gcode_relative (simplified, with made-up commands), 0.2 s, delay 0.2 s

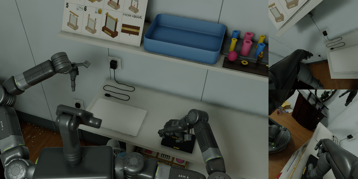R 292 -410 107, 1 0 -100, 38 93 0, 34, tips 15 13 109, 15 81 111, 6 44 74, -10 40 66, -21 39 59. L 502 48 325, 0 0 -100, -100 0 0, 96, tips 15 12 123, 21 -106 124, 4 -106 125, -13 -107 122, -28 -104 102. Camera -554 -212 1255, 73 -2 -69, -3 -100 -1

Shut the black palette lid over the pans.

T1 G91 G1 X0.5 Y0.1 Z0.5 A-0.1 B-0.1 C0.0 S34.6
T2 G91 G1 X0.7 Y0.1 Z-0.3
